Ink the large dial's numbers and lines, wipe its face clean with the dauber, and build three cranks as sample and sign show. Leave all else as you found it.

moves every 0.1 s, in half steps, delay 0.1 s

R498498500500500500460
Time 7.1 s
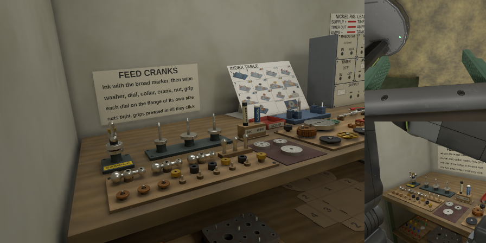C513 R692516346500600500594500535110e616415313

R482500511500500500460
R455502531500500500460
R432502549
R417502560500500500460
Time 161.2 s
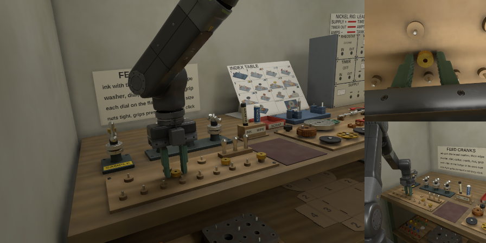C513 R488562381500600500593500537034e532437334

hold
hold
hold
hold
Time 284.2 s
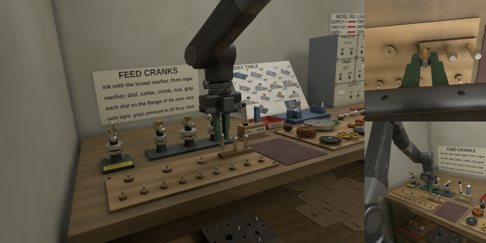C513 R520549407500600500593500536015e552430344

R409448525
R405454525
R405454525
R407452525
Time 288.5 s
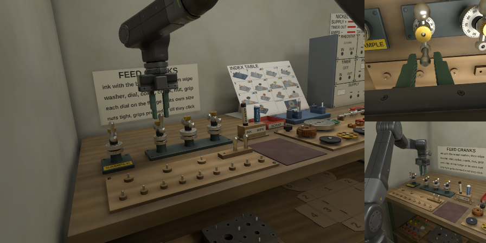C513 R478532419499600499593501537025e533445349

R569480487
R587502484
R592520483
R594530483
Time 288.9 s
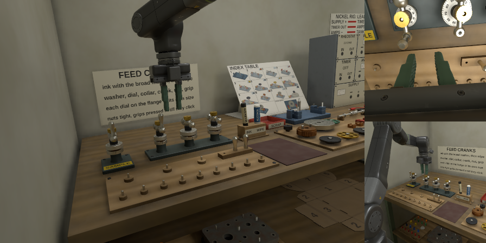C513 R491528417499600500593501537028e541437346

R592534483
R592534483
R592534483500500498500
R592534483
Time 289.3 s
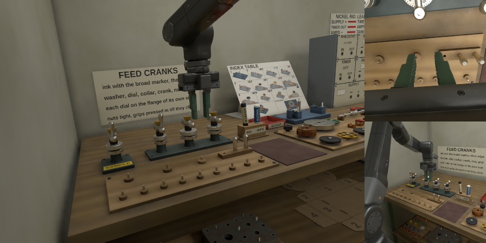C513 R511536414499600500593501537028e551431344

R587534484
R573528487
R553518490500500498500
R527508493
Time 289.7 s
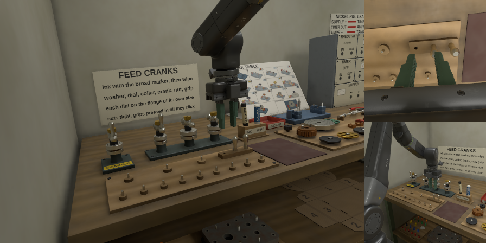C513 R529543411499600500593501537028e558428343

hold
hold
hold
hold
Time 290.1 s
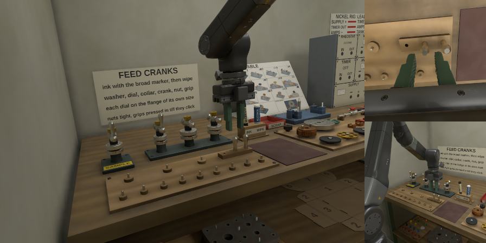C513 R532544410500600500593500537028e559427343

hold
hold
R500500498
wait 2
R502500498
R502516498
